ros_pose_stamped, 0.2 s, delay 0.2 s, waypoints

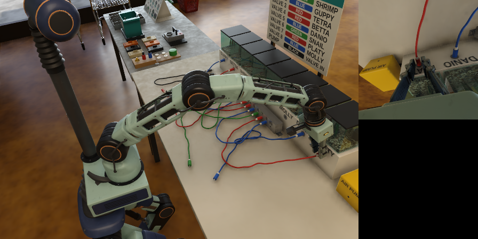R 723 -210 107, 31 2 -95, -4 100 1, 22. Base. Camera 75 -794 929, 18 75 -63, 94 -32 -10
pose: {position: {x: 0.7232, y: -0.2102, z: 0.1072}, orientation: {x: -0.018, y: 0.987, z: 0.007, w: 0.159}}
gripper: {position: 0.0219}
base: {forward: 0.0000, left: 0.0000, turn_left: 0.000}

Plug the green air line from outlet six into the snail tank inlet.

pose: {position: {x: 0.6475, y: -0.1779, z: 0.1366}, orientation: {x: 0.089, y: 0.984, z: -0.012, w: 0.157}}
gripper: {position: 0.0300}
base: {forward: 0.0001, left: 0.0001, turn_left: 0.000}
